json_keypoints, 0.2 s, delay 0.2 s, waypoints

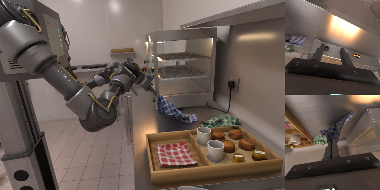R 565 -39 183, 67 4 -74, -6 100 0, 2. L 497 251 120, 54 2 -84, -4 100 0, 50. Base. Camera 335 -866 456, 17 94 -30, 98 -20 -7
{"right": {"points": [484.3, -44.2, 271.5, 565.4, -49.7, 182.5, 564.0, -28.1, 182.6]}, "left": {"points": [431.3, 248.5, 220.5, 495.2, 286.4, 119.9, 498.2, 216.3, 119.9]}, "base": [0.0, 0.0, 0.000]}

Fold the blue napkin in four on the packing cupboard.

{"right": {"points": [491.0, -41.4, 268.9, 571.2, -47.3, 179.1, 569.7, -25.0, 179.1]}, "left": {"points": [437.1, 248.9, 217.6, 500.1, 288.6, 117.2, 503.6, 218.4, 116.2]}, "base": [-13.6, 0.1, -0.017]}
